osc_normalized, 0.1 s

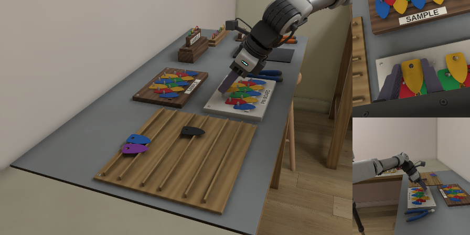R 711 -74 852, 54 -7 -84, -12 -99 0, 34. Camera 598 741 1230, 26 -83 -50, -96 -28 -4

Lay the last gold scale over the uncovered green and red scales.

[-0.007, -0.003, -0.032, 0.000, 0.000, -0.013, 0.46]
